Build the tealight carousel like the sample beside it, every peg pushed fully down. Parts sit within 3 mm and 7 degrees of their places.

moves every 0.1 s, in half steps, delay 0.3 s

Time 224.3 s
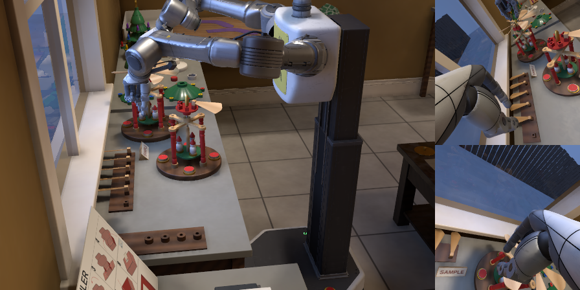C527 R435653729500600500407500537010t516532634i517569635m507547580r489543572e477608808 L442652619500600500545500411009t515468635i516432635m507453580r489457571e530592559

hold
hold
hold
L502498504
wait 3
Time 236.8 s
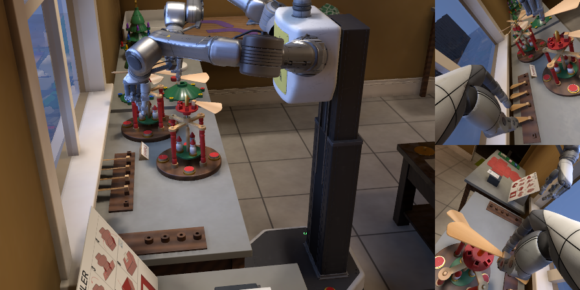C527 R466656702501600502496502400002t517538634i517563635m507549568r489547560e486585810 L442652620500600500545500411009t515468635i516432635m507453580r489457571e530591559

R530526494500460498500
R526534496500462500500
R524540498500464500500
R518544499500470500500e477534480
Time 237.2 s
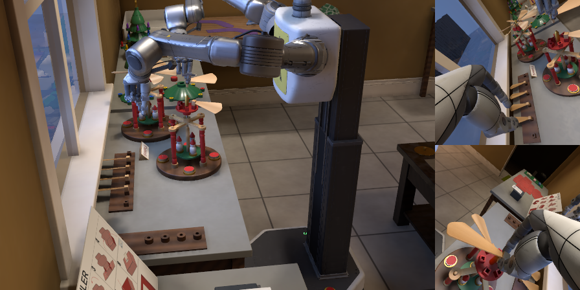C527 R473659701500600502525502403002t517538634i517563635m507549568r489547560e482588807 L442652620500600500545500411009t515468635i516432635m507453580r489457571e530591559

R510542499500480500500
R506528502500490500500
R504512502500496500500
hold
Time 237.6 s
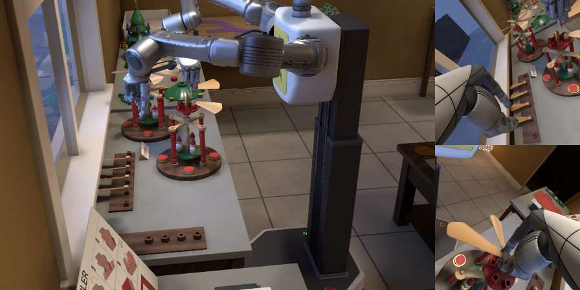C527 R477667700500600502548502412002t517538634i517563635m507549568r489547560e477595803 L442652620500600500545500411009t515468635i516432635m507453580r489457571e530591559

hold
R504500500
R504502498498498500500
R504502498
